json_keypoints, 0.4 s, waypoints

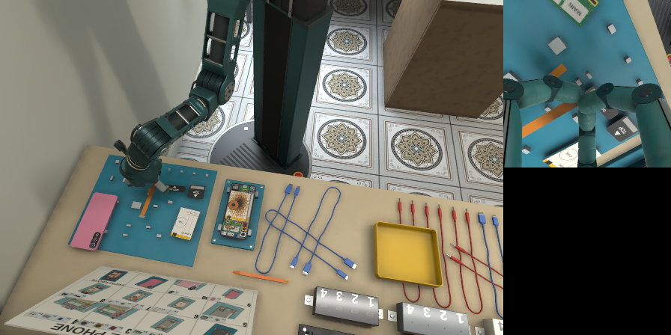R 490 84 40, -13 -8 -99, -89 44 8, 4, tips 0 -15 137, -1 0 131, -13 7 137. Base. Camera 547 580 860, -31 -37 -88, -74 67 -1
{"arm": {"points": [505.4, 93.7, 158.4, 500.5, 79.1, 38.8, 479.0, 89.7, 40.8], "thumb": [0.0, -15.2, 136.7], "index": [-0.7, -0.4, 130.8], "middle": [-12.9, 7.5, 136.5]}, "base": [0.0, 0.0, 0.000]}

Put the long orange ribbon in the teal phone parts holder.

{"arm": {"points": [553.4, 45.2, 134.4, 547.4, 31.4, 14.9, 529.7, 40.4, 16.4], "thumb": [0.0, -9.1, 132.9], "index": [-0.3, -0.7, 131.1], "middle": [-5.0, 2.5, 130.6]}, "base": [-0.1, 0.0, 0.001]}
